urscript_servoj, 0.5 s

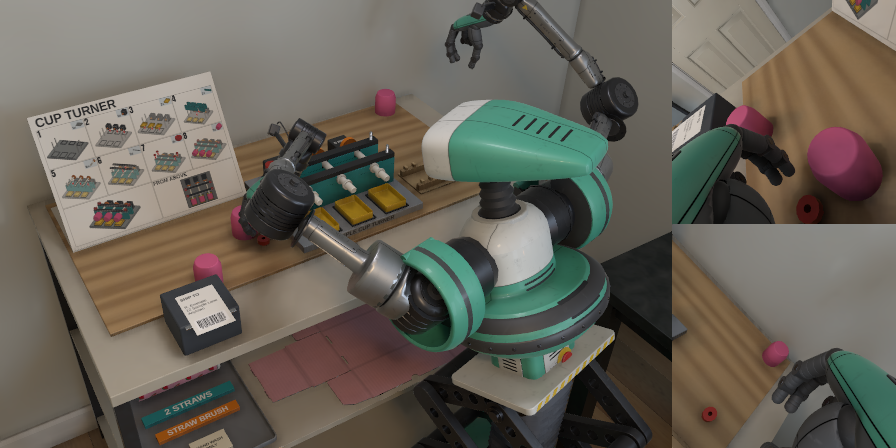R joints 152 72 -90 91 -87 95 -161, 524 -393 272, 0 0 -100, 100 1 0, 35, tips 15 22 125, 24 72 126, 6 72 125, -10 40 66, -21 39 59. L joints 143 28 -120 93 92 -107 136, 572 202 62, 1 6 -100, -11 -99 -6, 43, tips 15 -18 124, 24 -76 126, 7 -76 126, -10 -41 66, -22 -39 60. Torso joints 110. Base. Camera -505 975 1064, 58 -54 -61, -68 -73 -1
servoj([2.6479, 1.2570, -1.5758, 1.5913, -1.5234, 1.6646, -2.8138]) # right
rq_move(163) # right
set_thumb([0.015, 0.022, 0.125]) # right
set_index([0.024, 0.072, 0.126]) # right
set_middle([0.006, 0.072, 0.125]) # right
set_ring([-0.010, 0.040, 0.066]) # right
set_little([-0.021, 0.039, 0.059]) # right
servoj([2.4893, 0.4873, -2.0989, 1.6266, 1.6121, -1.8723, 2.3746]) # left
rq_move(141) # left
set_thumb([0.015, -0.018, 0.124]) # left
set_index([0.024, -0.076, 0.126]) # left
set_middle([0.007, -0.076, 0.126]) # left
set_ring([-0.010, -0.041, 0.066]) # left
set_little([-0.022, -0.039, 0.060]) # left
set_torso([0.110])
set_base([0.000, 0.000, 0.0000])

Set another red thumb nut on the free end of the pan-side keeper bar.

rq_move(162) # right
set_thumb([0.015, 0.022, 0.124]) # right
set_middle([0.006, 0.071, 0.125]) # right
set_little([-0.022, 0.039, 0.058]) # right
servoj([2.4555, 0.4922, -2.1021, 1.6346, 1.6041, -1.8515, 2.4013]) # left
rq_move(169) # left
set_thumb([0.015, -0.023, 0.124]) # left
set_index([0.024, -0.070, 0.126]) # left
set_middle([0.007, -0.070, 0.126]) # left
set_ring([-0.010, -0.041, 0.065]) # left
set_little([-0.021, -0.039, 0.059]) # left
set_base([0.000, 0.000, -0.0005])
